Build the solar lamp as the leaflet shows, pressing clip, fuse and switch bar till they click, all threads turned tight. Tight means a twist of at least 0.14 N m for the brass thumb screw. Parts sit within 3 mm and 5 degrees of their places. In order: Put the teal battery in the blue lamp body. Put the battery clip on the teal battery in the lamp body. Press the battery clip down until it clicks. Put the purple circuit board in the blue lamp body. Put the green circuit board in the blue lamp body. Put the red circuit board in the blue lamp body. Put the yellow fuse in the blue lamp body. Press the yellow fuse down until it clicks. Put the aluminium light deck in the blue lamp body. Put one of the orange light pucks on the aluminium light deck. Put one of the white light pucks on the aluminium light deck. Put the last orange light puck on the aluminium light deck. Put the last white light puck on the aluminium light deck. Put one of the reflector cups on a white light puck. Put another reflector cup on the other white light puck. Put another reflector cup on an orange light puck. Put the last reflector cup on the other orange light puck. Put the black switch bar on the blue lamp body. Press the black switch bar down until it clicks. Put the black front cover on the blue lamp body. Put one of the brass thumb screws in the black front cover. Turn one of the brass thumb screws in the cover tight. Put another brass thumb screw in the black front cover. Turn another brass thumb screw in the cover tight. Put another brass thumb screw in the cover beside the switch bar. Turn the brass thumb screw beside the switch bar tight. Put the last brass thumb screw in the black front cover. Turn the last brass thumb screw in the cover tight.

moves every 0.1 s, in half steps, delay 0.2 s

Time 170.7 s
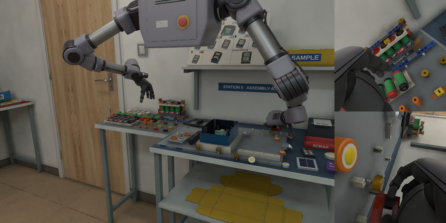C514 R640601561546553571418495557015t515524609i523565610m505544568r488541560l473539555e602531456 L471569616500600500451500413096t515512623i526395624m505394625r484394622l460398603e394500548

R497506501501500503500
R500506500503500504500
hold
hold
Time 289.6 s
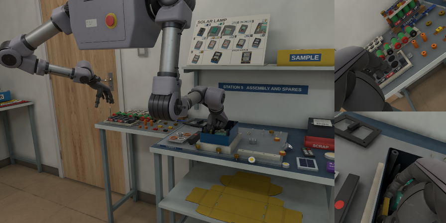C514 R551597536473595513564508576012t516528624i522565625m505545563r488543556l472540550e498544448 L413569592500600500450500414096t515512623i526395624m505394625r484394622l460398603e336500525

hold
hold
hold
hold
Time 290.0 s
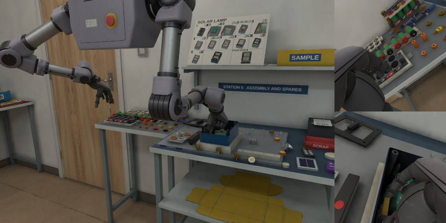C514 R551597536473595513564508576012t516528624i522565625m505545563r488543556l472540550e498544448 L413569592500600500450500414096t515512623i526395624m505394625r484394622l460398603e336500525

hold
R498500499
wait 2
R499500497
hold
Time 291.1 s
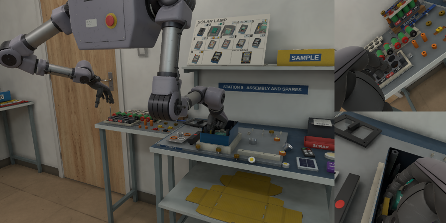C514 R551597535473595513564508576012t515528624i522565625m505545563r488543556l472540550e497544447 L413569592500600500450500414096t515512623i526395624m505394625r484394622l460398603e336500525

R498504499t505534486i497467484
Rt507534486
hold
hold
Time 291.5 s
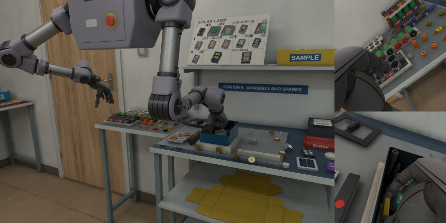C514 R550597535473595513564508576011t513529624i522565625m505545563r488543556l472540550e497544447 L413569592500600500450500414096t515512623i526395624m505394625r484394622l460398603e336500525

R500502500498504499500
R498502499496506498500
R497502501497506496500
R499502502497506496500
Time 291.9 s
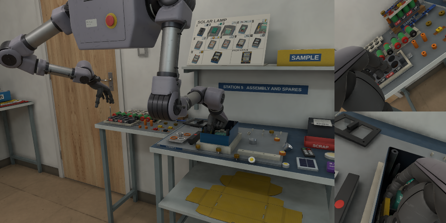C514 R550597535473596513566509575011t513529624i522565625m505545563r488543556l472540550e496544448 L413569592500600500450500414096t515512623i526395624m505394625r484394622l460398603e336500525

R500502500496506498500t509534486
R500500500496506498500
R500500500
hold
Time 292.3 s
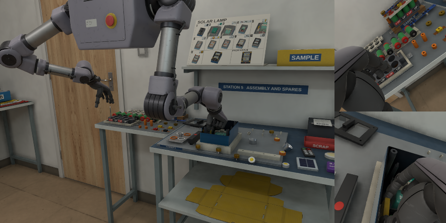C514 R550597535475596512569509572012t514528624i522565625m505545563r488543556l472540550e493544450 L413569592500600500450500414096t515512623i526395624m505394625r484394622l460398603e336500525

hold
R500502500
R500504500
R500506500499498502500
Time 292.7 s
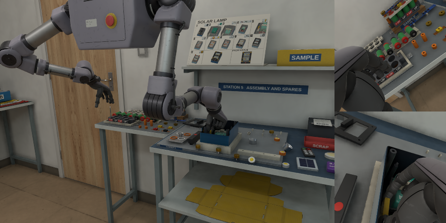C514 R550597536476596512569509571012t514528624i522565625m505545563r488543556l472540550e493544451 L413569592500600500450500414096t515512623i526395624m505394625r484394622l460398603e336500525

R500508500
R500508500499498502500
hold
hold
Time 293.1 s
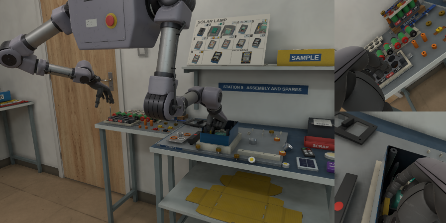C514 R550597536475596511569510572012t515528624i522565625m505545563r488543556l472540550e494544451 L413569592500600500450500414096t515512623i526395624m505394625r484394622l460398603e336500525

R498500499
hold
hold
hold
hold
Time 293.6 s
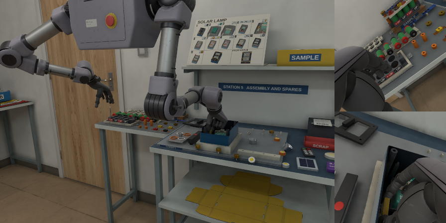C514 R550597536475596511568510572012t514528624i522565625m505545563r488543556l472540550e494544451 L413569592500600500450500414096t515512623i526395624m505394625r484394622l460398603e336500525

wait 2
R501506498
R501510498
R501512498
R498514499499498502500
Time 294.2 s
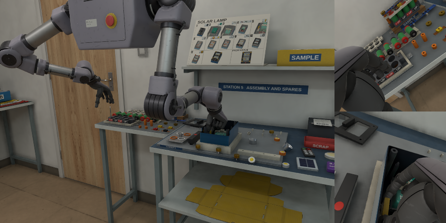C514 R551597536475596511568510572012t515528624i522565625m505545563r488543556l472540550e494544450 L413569592500600500450500414096t515512623i526395624m505394625r484394622l460398603e336500525

R498516499
R499516497499498502500
hold
hold
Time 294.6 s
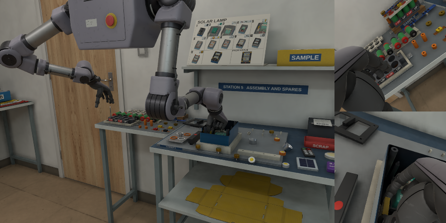C514 R551599536474596511568510573012t515528624i522564625m505545563r488543556l472540550e495544450 L413569593500600500450500414096t515512623i526395624m505394625r484394622l460398603e336500525

hold
Rt508532487i498470486
Rt507525491i498476490
Rt506521493i498480493
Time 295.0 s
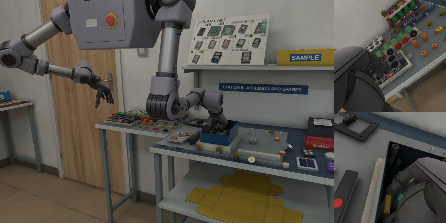C514 R551599535473596511567511573012t515528624i522564625m505545563r488543556l472540550e496544450 L413569592500600500450500414096t515512623i526395624m505394625r484394622l460398603e336500525

Rt504518495i498483495
Rt504515496i499486496
Rt503513497i498486496
Rt503512497i499487496
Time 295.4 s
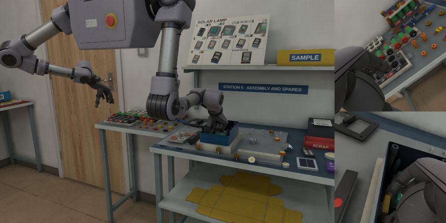C514 R551599535473596511567511573013t517528624i522566626m505545563r488543556l472540550e496544450 L413569592500600500450500414096t515512623i526395624m505394625r484394622l460398603e336500525

Rt503511497i499488496
Rt503511498i499489497
R498504499504498500500t503510498i499490497
R498504499507496499500t502510498
R496502498510494498500
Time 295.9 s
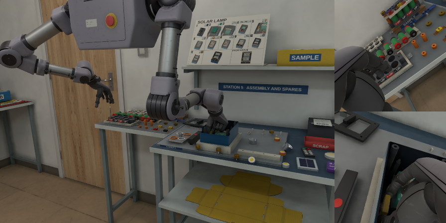C514 R551599535473596511567510573013t517527624i522566625m505545563r488543556l472540550e496544449 L413569592500600500450500414096t515512623i526395624m505394625r484394622l460398603e336500525

R496502498510494498500
R499504497510494498500t502510498
R499504497509494500500i499491498
Rt501510498
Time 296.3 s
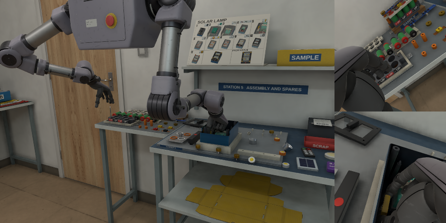C514 R551599535474595516564505576013t517527625i522566625m505545563r488543556l472540550e497543446 L413569592500600500450500414096t515512623i526395624m505394625r484394622l460398603e336500525

hold
hold
R500500500
hold
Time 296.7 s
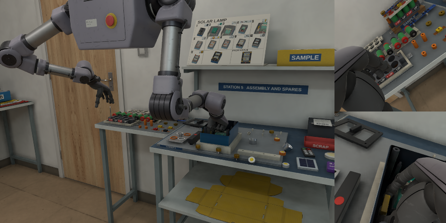C514 R551599535474595518563502578014t517527625i522566626m505545563r488543556l472540550e498543444 L413569592500600500450500414096t515512623i526395624m505394625r484394622l460398603e336500525

hold
hold
R500500500
hold
hold
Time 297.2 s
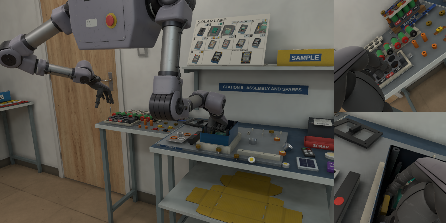C514 R551599535474595518563502578014t517527625i522566626m505545563r488543556l472540550e498543444 L413569592500600500450500414096t515512623i526395624m505394625r484394622l460398603e336500525

Rt500509498
hold
Rt500504499i500496499
Rt501500500i500501500
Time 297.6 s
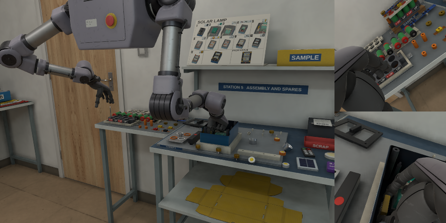C514 R551599535474595518563502578014t516527625i522566626m505545563r488543556l472540550e498543444 L413569592500600500450500414096t515512623i526395624m505394625r484394622l460398603e336500525

Rt501499500
Ri500501500
Rt500499500i500501500
Rt500498500i500501500
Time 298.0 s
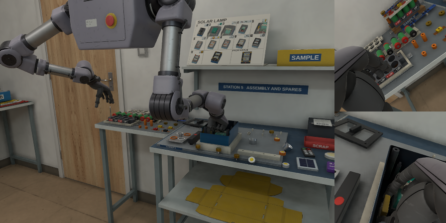C514 R551599535474595518563502578016t517525625i522568626m505545563r488543556l472540550e498543444 L413569592500600500450500414096t515512623i526395624m505394625r484394622l460398603e336500525

Rt500497500i500503500
Ri500502500
Rm500499503r500499503l500499502
hold
Rr500499502
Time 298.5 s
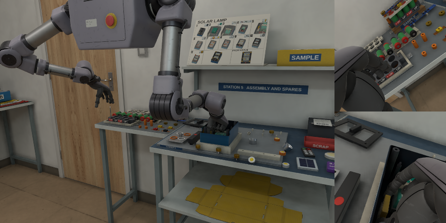C514 R551599535474595518563502578019t516523625i523570626m505545563r488542556l472540551e498543444 L413569592500600500450500414096t515512623i526395624m505394625r484394622l460398603e336500525

hold
hold
R498494499
R498486499
R497480501
